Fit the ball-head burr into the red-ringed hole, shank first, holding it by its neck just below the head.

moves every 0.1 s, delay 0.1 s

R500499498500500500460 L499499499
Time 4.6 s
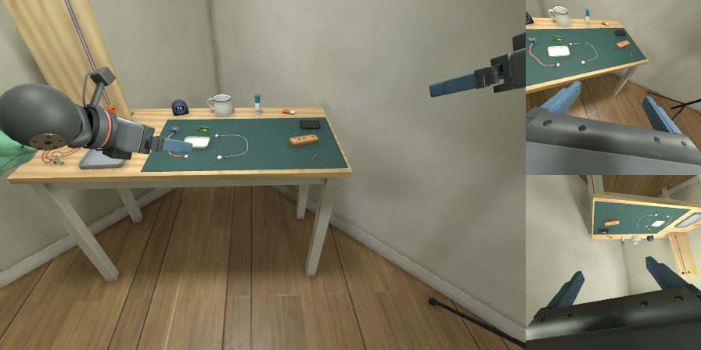C540 R585542363469555578408505460110e691577261 L451574366548559565584492446110e316581282

R497499505500496499460
R493500514500491498460
R488504527499484498460
R483510539499477497466
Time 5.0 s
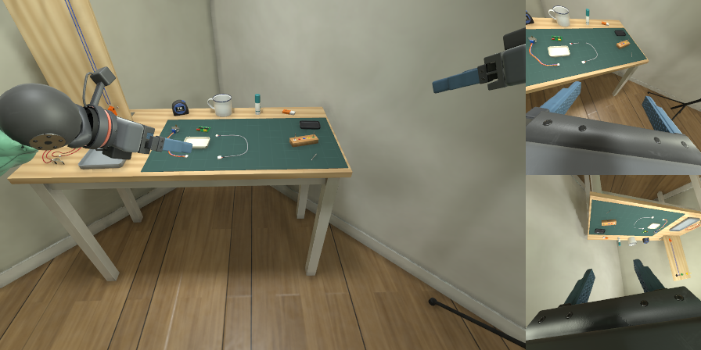C540 R583542367464556574412506453060e691576263 L451574366548559565584492446110e316581282

R480516546499474496500
R480519546500475496500
R481522543500476497500
R482525540500477497500
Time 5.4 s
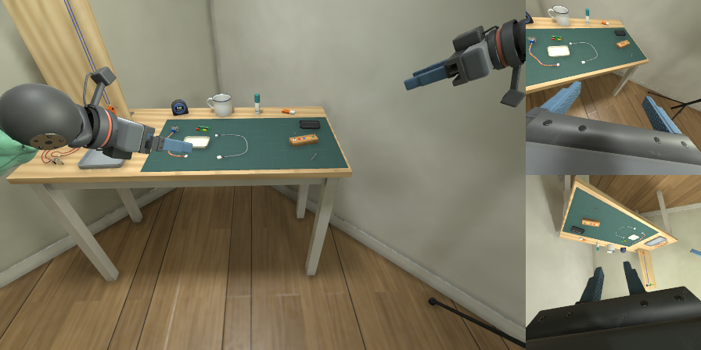C540 R575550386443560556436509424036e682589282 L451574366548559565584492446110e316581281

R483528539500478496500 L499498497
R483530539500478496500e463527546 L500498498
R483533539499479497500
R484535538499479497500
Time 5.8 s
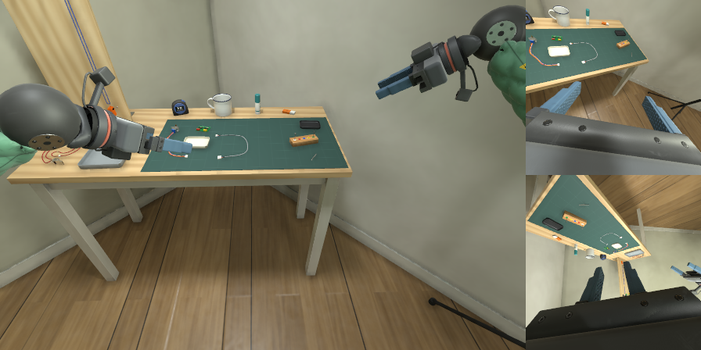C540 R568563403431563534464511407036e670600301 L451574366548559565584492446110e316581281

R486535536500479497500
R486536534500480496500
R487537533500480496500
R487538532499480496500
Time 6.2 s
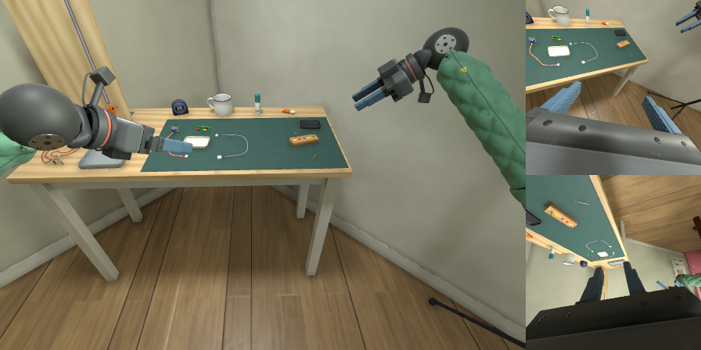C540 R562579418427567511495510401036e656606315 L452574365548559565584492446110e316581281

R487539531499480497500
R487542531500479497500
R489543529500478496500
R489542526500478496500e461488536
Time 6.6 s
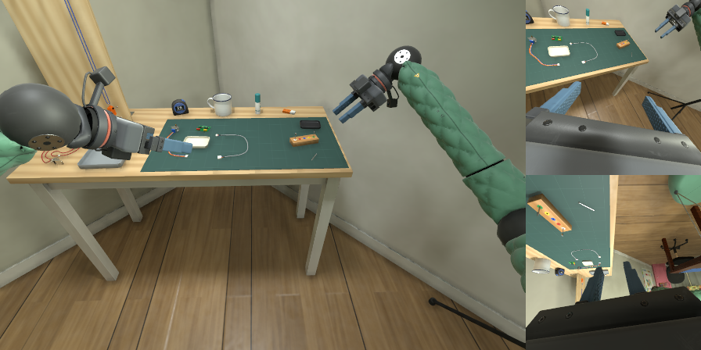C541 R557597432430570487526509404036e641608329 L452574365548559565584492446110e317581281

R489543524499477496500e464479535
R490546523500476495500e465469537 L500498498
R491546519500475495500e462464538
R491547516500473495500e455462538
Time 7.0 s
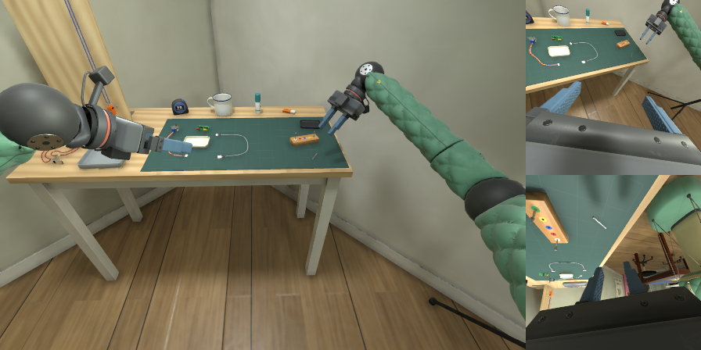C541 R552616443442573463558505419036e627600343 L451573365548559565584492446110e317580280

R495540510500475495500e454468533
R497531505500479496500e458477524
R499522501501486497500e468487517 L501498498
R500515498501493498500e479494510
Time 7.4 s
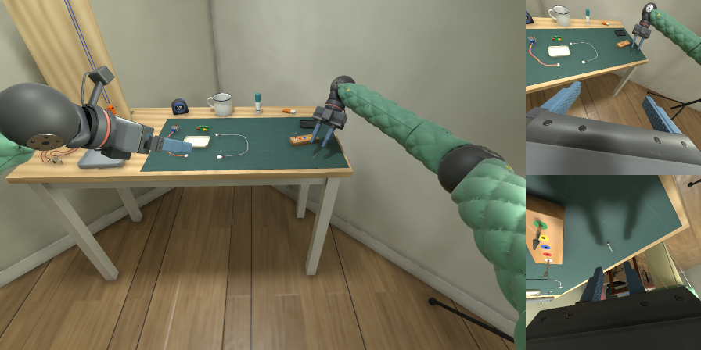C541 R550633446462575446582500443036e613587355 L452573365548559565584492446110e317580280

R500509498e484498507
R500505498500499500500e486500505 L502498499
hold
R500499499
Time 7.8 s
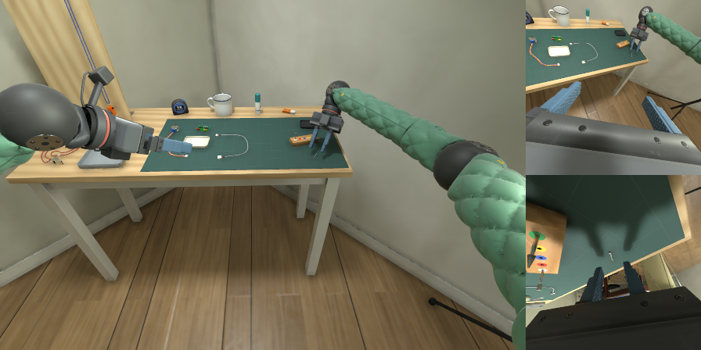C541 R550637446465576445585500447036e610585356 L452573365548559565584492446110e317580280

hold
L501499498
hold
hold
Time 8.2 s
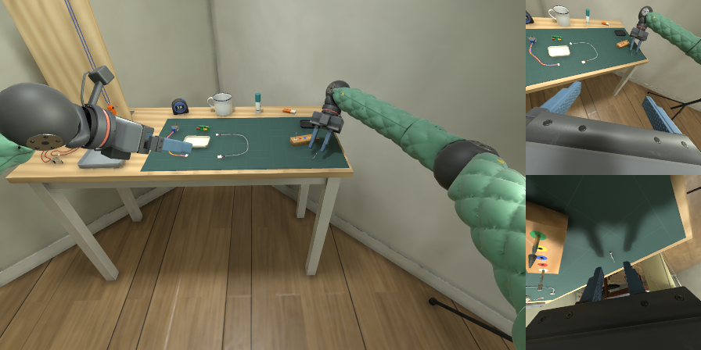C541 R550636446465576445584500446036e610585356 L452573365548559565584492446110e317580280

R500499499
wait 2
L501498499
R501498498
R502497497
